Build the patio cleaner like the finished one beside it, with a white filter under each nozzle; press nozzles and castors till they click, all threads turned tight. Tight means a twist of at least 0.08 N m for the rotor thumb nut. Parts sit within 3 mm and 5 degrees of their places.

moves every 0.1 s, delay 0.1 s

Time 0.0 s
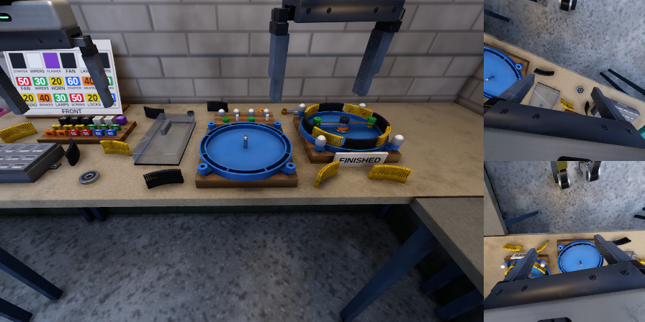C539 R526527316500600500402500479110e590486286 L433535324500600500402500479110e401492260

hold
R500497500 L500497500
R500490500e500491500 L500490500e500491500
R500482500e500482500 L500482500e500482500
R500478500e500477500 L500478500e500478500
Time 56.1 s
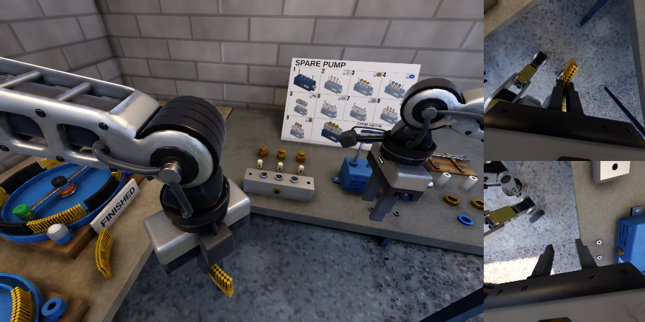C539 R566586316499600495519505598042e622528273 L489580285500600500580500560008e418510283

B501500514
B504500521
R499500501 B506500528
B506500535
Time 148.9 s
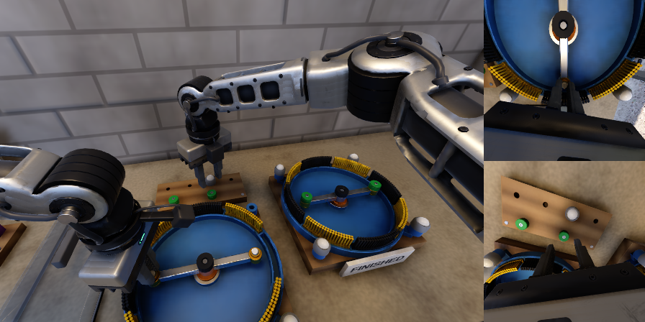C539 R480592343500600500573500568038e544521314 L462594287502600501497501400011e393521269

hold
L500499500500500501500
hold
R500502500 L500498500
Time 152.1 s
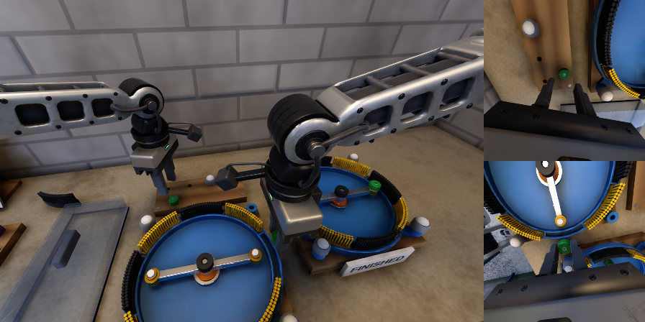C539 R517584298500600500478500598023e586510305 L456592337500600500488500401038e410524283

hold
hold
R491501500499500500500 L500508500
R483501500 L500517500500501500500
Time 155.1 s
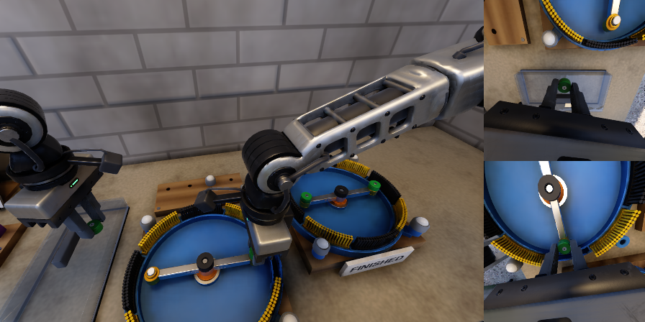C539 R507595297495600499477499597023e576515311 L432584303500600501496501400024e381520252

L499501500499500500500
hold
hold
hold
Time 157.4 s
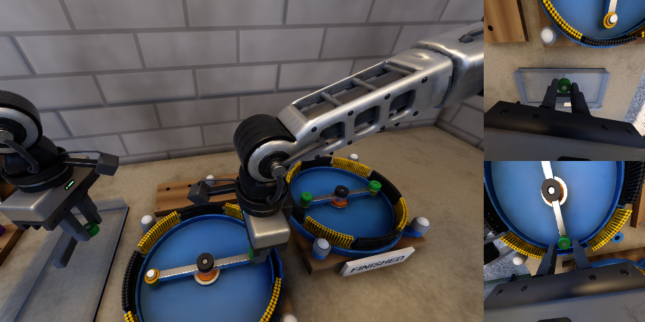C539 R507590297500600499477501597030e574512310 L431584302500600500496500400024e381520251

R500500500500500500469
hold
hold
hold
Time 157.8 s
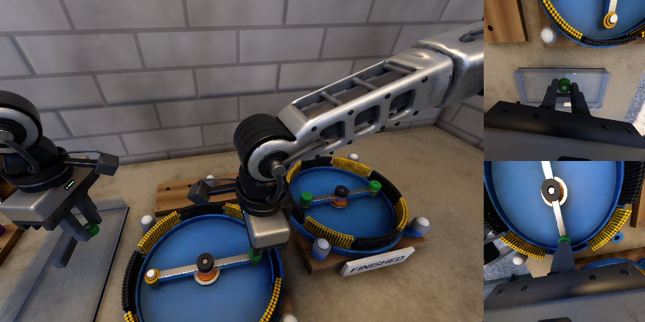C539 R507590297500600499477501597000e574512310 L431584302500600500496500400024e381520251

R500501500
R500504500
R500507500500500501500
R500511500499500502500
R501515500499500503500
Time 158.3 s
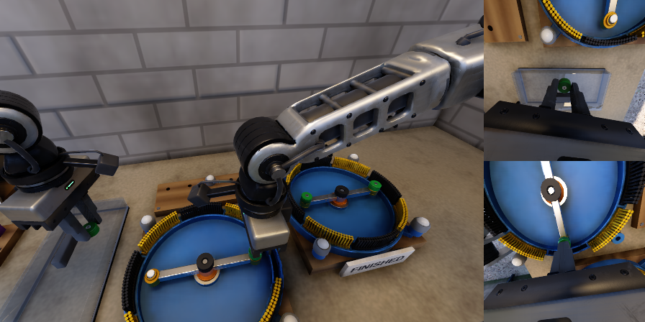C539 R507591297500600499477501597000e574512311 L431585302500600500496500400024e381520251

R500518499499500503500
R500522499499500502500
R500520499
R500520499
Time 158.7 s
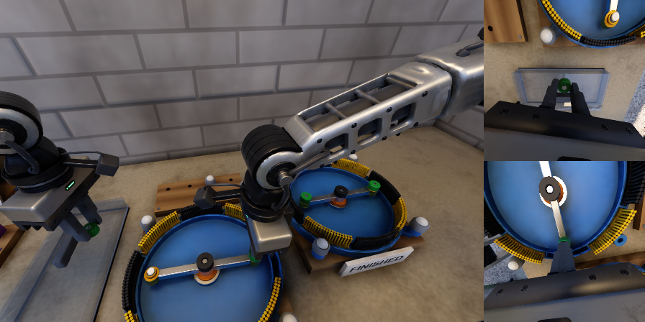C538 R507593298495600499477499597000e576515311 L431585302500600500496500400024e381520252

R500520499498500500500 L499501502
hold
hold
R500515499499500498500
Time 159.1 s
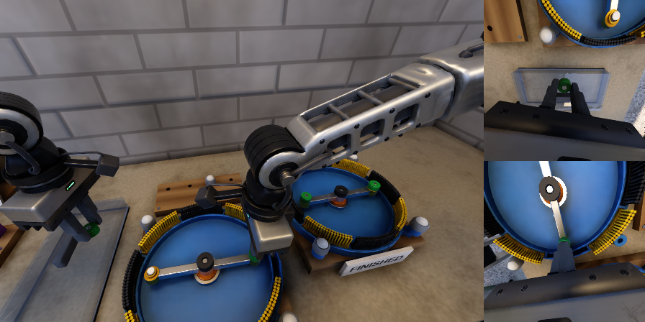C538 R507593298494600499477499597000e577515311 L431585302500600500496500400024e381520252

R500509499499500497500
R500502499499500496500
R500495499500500496500
R500492499
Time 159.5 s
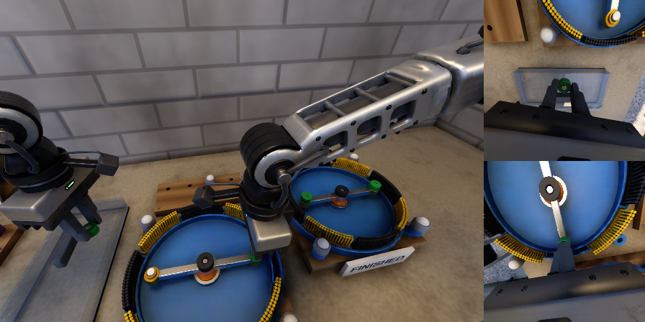C539 R507592297498600499477500597000e575514311 L431585302500600500496500400024e381520252

R499490501500499499540
R495488509500495500540
R489486521500490500540e494494500
R481491539500481500512e487499503
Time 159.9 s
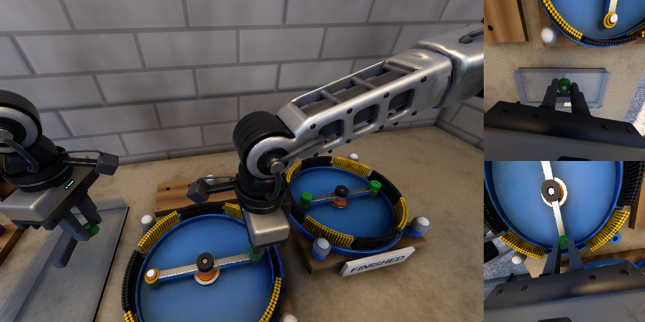C539 R506588298500600499474501597030e574512311 L431584302500600500496500400024e381520251

R474497554500473500500
R471500561500469500500
R469500563500468500500
R469501563501468500500
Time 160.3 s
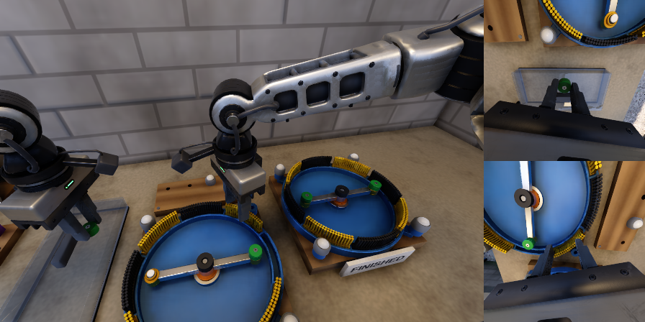C539 R496586319500600499443501582042e566514313 L431584302500600500496500400024e381520251

R469501562501468501500
R473501557501471501500
R476501551501474500500
R481506538501480500500
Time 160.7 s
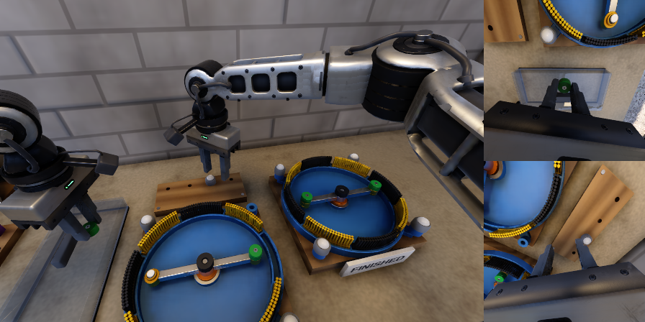C539 R483586344500600499413501549042e549522315 L431584302500600500496500400024e381520251

R487513524501487500500
R495513512501494500500
R499507505
R500502501
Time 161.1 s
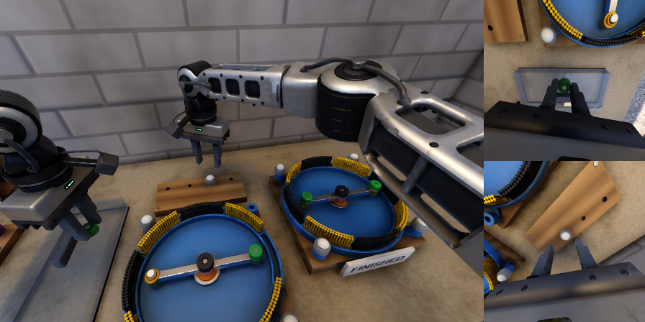C539 R478589356501600499404501529042e535528313 L431584302500600500496500400024e381520251

hold
hold
R500505501 L504500498
R499512501500500501500 L510500495
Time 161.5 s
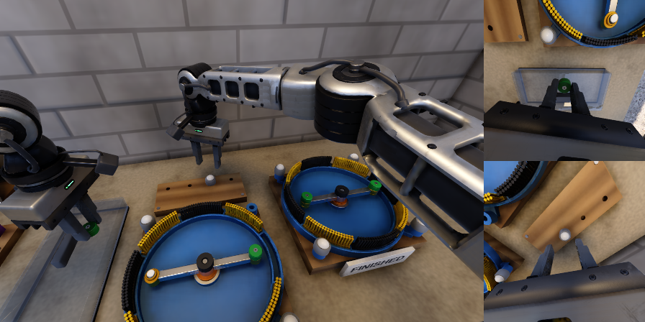C539 R478590356501600500404501529042e535528314 L431584302500600500496500400024e381520251

R499526500 L525500488
R499539500 L542500479
R500537500 L553500473
R500522500 L556500472e526488532
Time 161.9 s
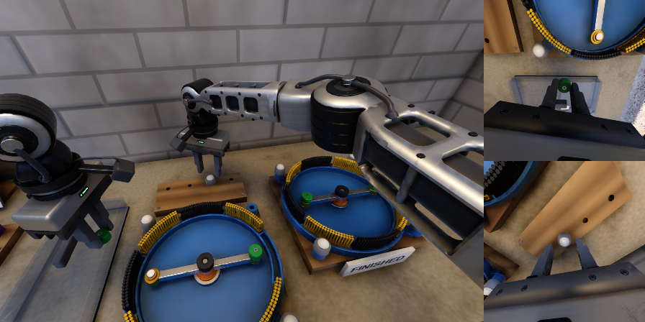C539 R477600356500600500404500530042e535534314 L442584297500600500496500400024e384519256

R500509500 L546500476
R500503500501500500460 L530501484
R500501500501500500460 L514501493
R500500500500500500466 L505500498
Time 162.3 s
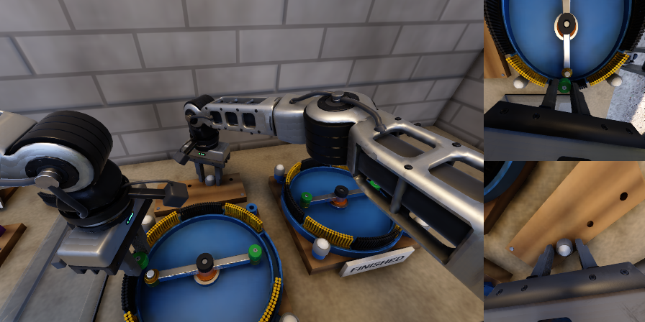C539 R477606356500600500404500529034e534537313 L460585288500600500496500400024e393515267

hold
hold
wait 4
L500500499
hold
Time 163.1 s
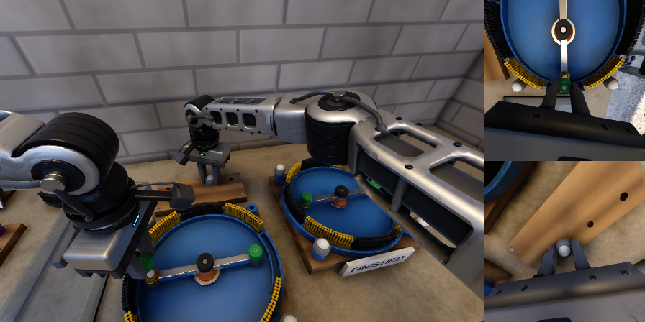C539 R477606356500600500404500529028e534537313 L462585287500600500496500400024e394515268

hold
L500501500
L500508500500500499500
L500516500500500498500
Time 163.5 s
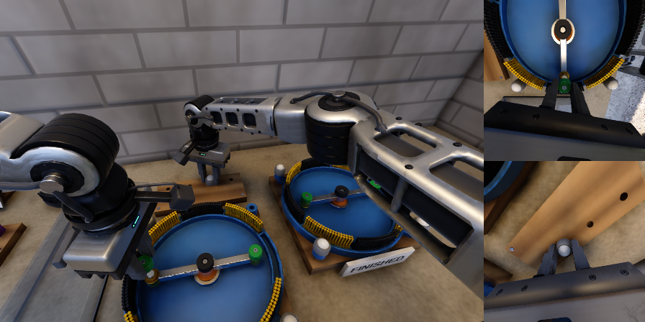C539 R477606356500600500404500529028e534537313 L462585287500600500496500400024e394515268

L500520500501500498500
L500520500
L500518500501500498500
L500515500
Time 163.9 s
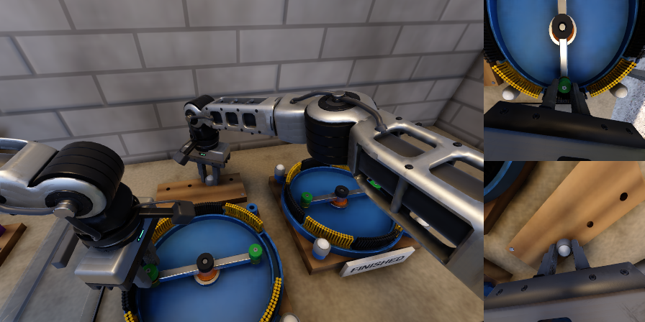C539 R477606356500600500404500529028e534537313 L462593287503600501496501400024e393520268

L500511500500500498500
R500500501 L500511500
hold
hold
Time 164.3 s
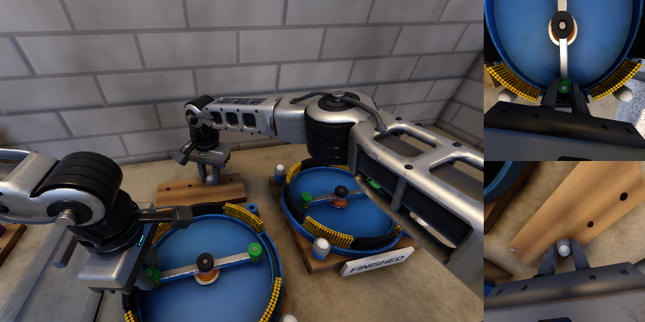C539 R477606356500600500404500529028e534537314 L462595287505600501496502400024e392522268

hold
L501504500499499502500
L501501500499499503500
L501499500499500503500
L501497500499500503510
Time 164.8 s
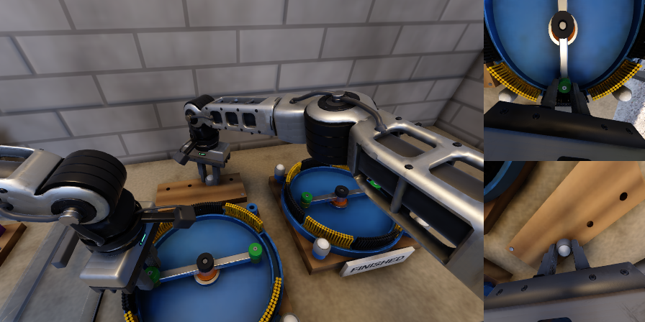C539 R477606356500600500404500529028e534537313 L462595287502600501497501400024e393521269

R500500500 L500497500499500502507
L500497500
L500494500e501493499
L500490500
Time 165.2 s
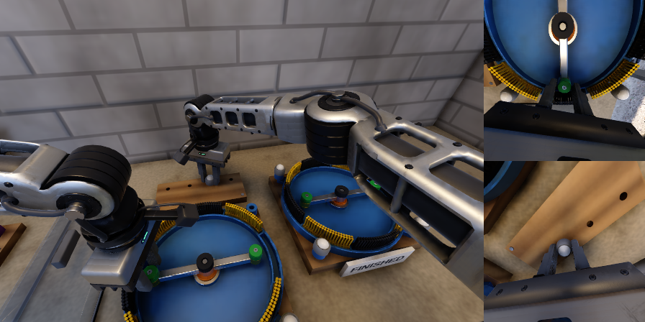C539 R477606356500600500404500529028e534537313 L462593287500600500497500400031e394520270

L500491500
L500494500
hold
hold
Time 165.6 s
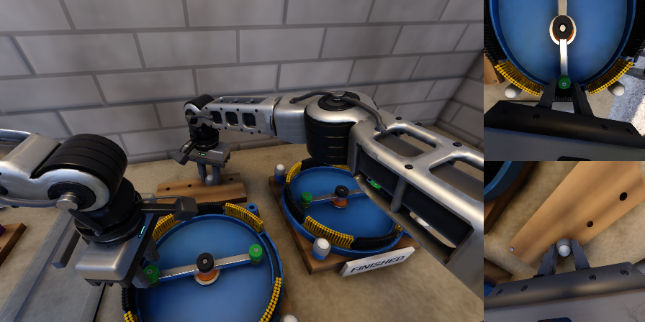C539 R477606356500600500404500529028e534537313 L462590287500600500497500400031e394518269

L500500500500500500469
hold
hold
hold
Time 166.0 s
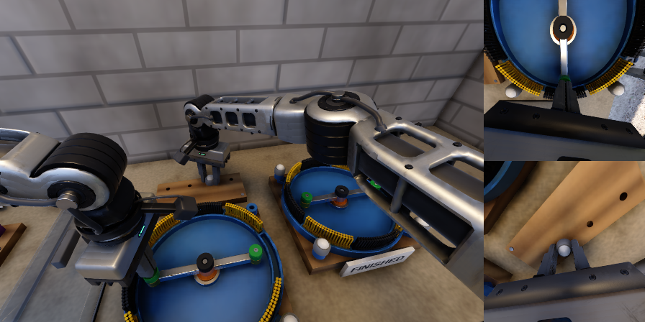C539 R477606356500600500404500529028e534537313 L462590287500600500497500400000e394518269

L499501500
L499504500
L500507500500500499500
L501511500501500498500
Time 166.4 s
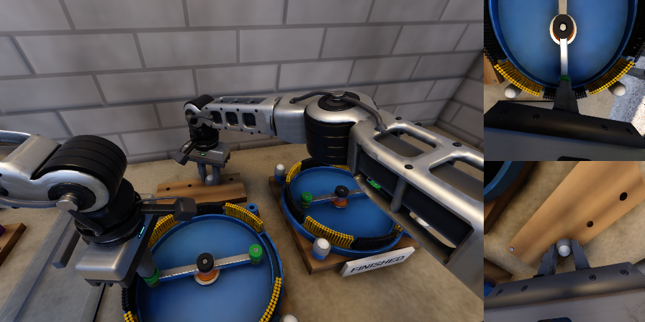C539 R477606356500600500404500529028e534537313 L462591287500600500497500400000e394518269

L500514500501500497500
L501517499500500496500
L501521499500500497500
L501521499499500498500
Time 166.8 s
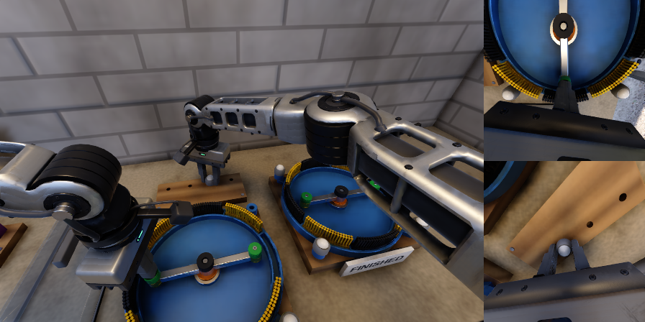C538 R477606356500600500404500529028e534537314 L462593288504600502497502400000e392520268

hold
hold
hold
R500494501 L501515499498500501500
R500484501 L501510499498500502500
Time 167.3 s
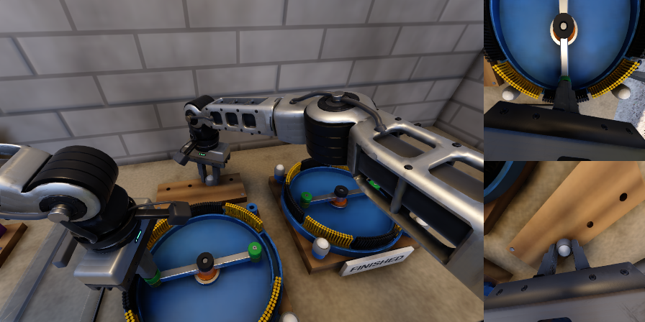C538 R477606356500600501404499529028e534537314 L461593288505600503496503400000e391521268

R502464498 L501502499498500503500
R506449494 L501496499498500503500
R518450482500501500500e534462504 L501493499498500503500
R529461470500503500500 L500492500499500501524
